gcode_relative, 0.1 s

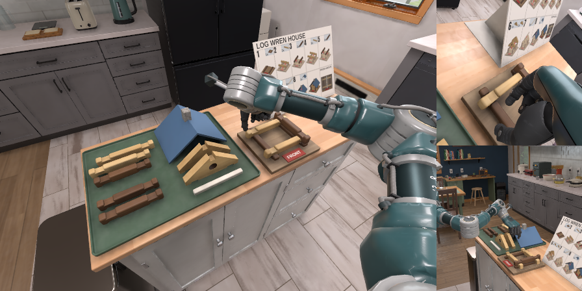R 562 -274 1038, 8 -1 -100, 58 -81 6, 17, tips 15 24 124, 15 70 125, 7 43 73, -10 40 65, -22 40 58. Base. Head -18 46. Camera 130 -29 1449, 65 -21 -73, -31 -95 0

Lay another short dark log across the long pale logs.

G91 G1 X0.3 Y24.2 Z0.1 A-0.1 B-0.2 C4.0 S17.2
